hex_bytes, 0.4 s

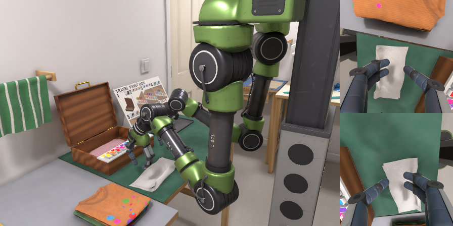R -29 543 1080, -1 100 0, 79 1 -61, 30, tips 0 -24 146, 12 23 147, -12 23 146. L -127 544 916, 0 100 0, -89 0 46, 30, tips 0 24 146, 12 -23 147, -12 -23 147. Base. Camera 640, -1 34 94, 100 2 0

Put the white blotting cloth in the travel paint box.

8009ED959800800800C2280080080080080080080080080085663195C7F57FE801C39800800800800800800800800800800800800
